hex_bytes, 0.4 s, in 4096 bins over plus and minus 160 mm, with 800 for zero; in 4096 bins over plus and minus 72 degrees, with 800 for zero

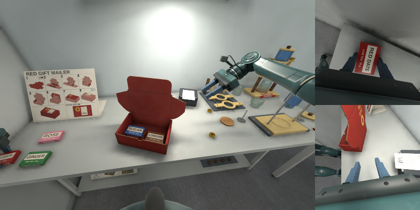R 231 281 472, -74 67 -5, -7 0 100, 44. L -633 456 244, -20 98 -5, -31 -1 95, 56. Base. Camera 472, 0 60 80, 100 0 0

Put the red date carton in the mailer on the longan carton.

8008008008008008009AA81A805739800800800863800800800
